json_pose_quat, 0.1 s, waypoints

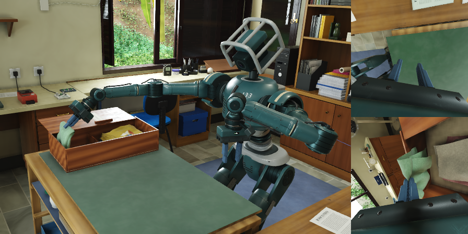R 757 -445 180, 76 4 -64, -65 4 -76, 3. L 402 277 227, 0 0 -100, 94 -33 0, 38. Base. Camera 1230 1089 764, -55 -77 -32, -82 57 3
{"right": {"position": [0.757, -0.445, 0.180], "rotation": [0.314, -0.635, 0.647, -0.281], "gripper": 0.003}, "left": {"position": [0.402, 0.277, 0.227], "rotation": [0.000, 0.816, 0.578, -0.001], "gripper": 0.038}, "base": [0.000, 0.000, 0.000]}

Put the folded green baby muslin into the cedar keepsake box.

{"right": {"position": [0.753, -0.448, 0.157], "rotation": [0.338, -0.623, 0.658, -0.254], "gripper": 0.000}, "left": {"position": [0.402, 0.276, 0.227]}}
